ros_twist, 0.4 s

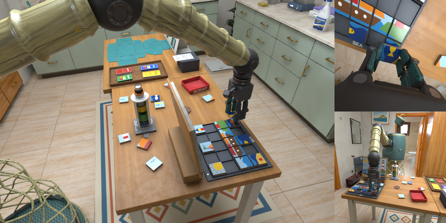R 899 -591 73, 0 0 -100, 44 90 1, 45. Base. Camera 237 -892 653, 53 57 -63, 70 -71 -6

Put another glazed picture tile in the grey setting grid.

twist: {linear: {x: -0.082, y: -0.113, z: -0.001}, angular: {x: 0.01, y: 0.00, z: -1.88}}
gripper: {position: 0.030}
cmd_vel: {linear: {x: 0.000, y: 0.000}, angular: {z: 0.000}}
